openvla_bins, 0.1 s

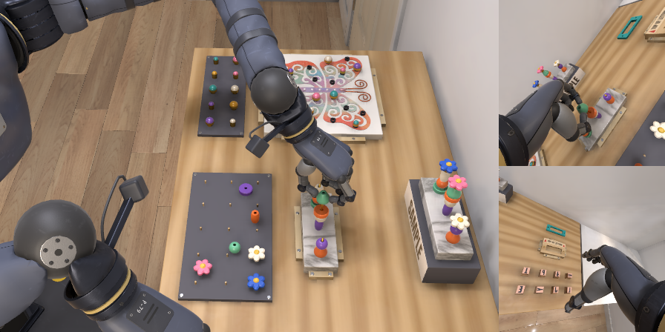R -80 223 677, 0 68 73, 91 31 -28, 96, tips 15 -12 123, 21 106 124, 4 106 125, -13 107 122, -28 104 102. L 130 58 1038, 2 69 72, -90 -30 32, 10, tips 18 -29 107, 18 -63 108, 6 -45 64, -10 -42 58, -22 -41 52. Camera 890, 0 -68 -73

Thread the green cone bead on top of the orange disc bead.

128 128 128 128 128 128 255 128 128 128 128 128 128 128 128 128 128 128 128 128 128 128 128 129 129 128 128 128 0 128 128 128 128 128 128 128 128 128 128 128 128 128 128 128
